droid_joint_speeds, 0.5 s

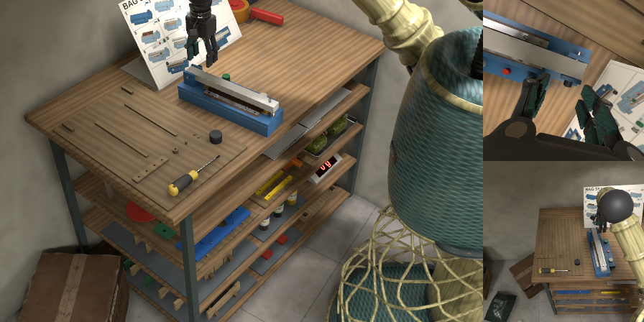R joints 138 0 -33 101 31 -46 73, 698 -506 132, 1 0 -100, 85 -53 1, 58. Torso joints 581. Base. Camera 601 1130 1276, -1 -71 -70, -100 1 0

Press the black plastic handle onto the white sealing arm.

[0.19, -0.17, 0.28, 0.29, -0.07, 0.17, -0.29, 0.48, 0.000, 0.000, 0.000, 0.000]
